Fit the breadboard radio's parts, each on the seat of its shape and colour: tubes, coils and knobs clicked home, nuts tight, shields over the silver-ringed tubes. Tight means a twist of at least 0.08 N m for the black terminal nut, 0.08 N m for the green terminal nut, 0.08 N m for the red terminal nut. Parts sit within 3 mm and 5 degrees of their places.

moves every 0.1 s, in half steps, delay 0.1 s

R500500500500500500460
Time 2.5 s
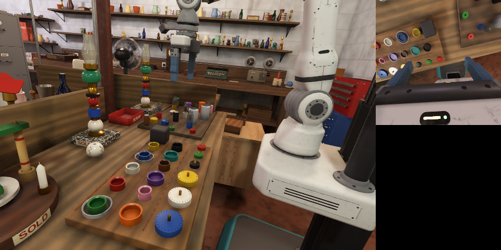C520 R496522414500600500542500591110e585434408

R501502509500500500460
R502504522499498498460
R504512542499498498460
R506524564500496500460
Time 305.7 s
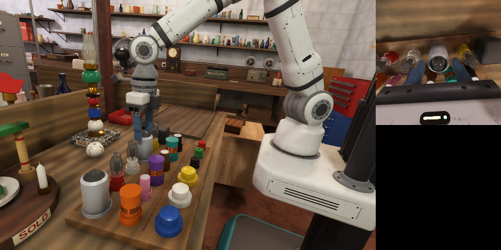C520 R471556380499600500525500597058e551447396

R556428485
R570424481
R577436477
R575452478
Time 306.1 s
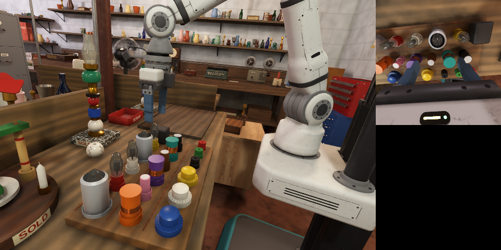C520 R481543378499600500525500597080e563441397

R561474484
R542490489
R522500494
hold
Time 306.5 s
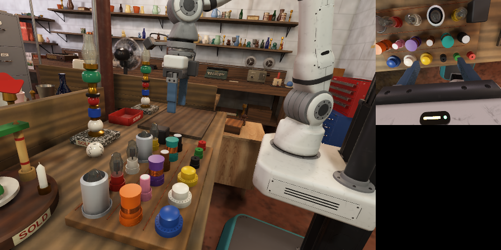C520 R495536374499600500525500597080e576436398

hold
hold
hold
hold
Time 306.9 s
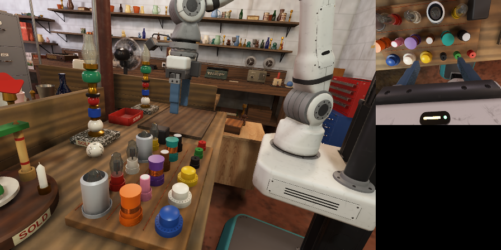C520 R495536374500600500525500597080e576436398

hold
hold
hold
hold
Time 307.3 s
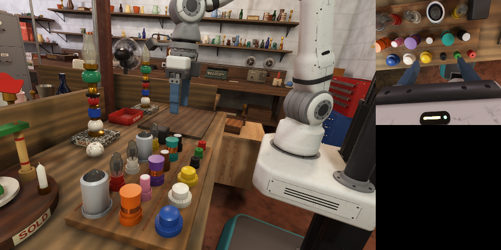C520 R495536374500600500525500597080e576436398

done
